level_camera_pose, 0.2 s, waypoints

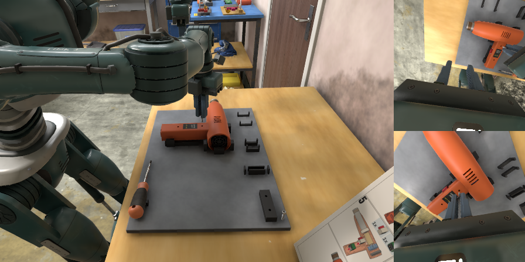R -2 387 648, 0 100 -1, 89 0 -46, 8. L -51 243 835, 0 100 0, -1 0 -100, 36. Base. Camera 497, -2 57 82, 100 4 0
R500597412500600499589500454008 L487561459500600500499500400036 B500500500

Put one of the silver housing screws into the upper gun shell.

R500599412498600501589502454005 L487561459501600500500500400036
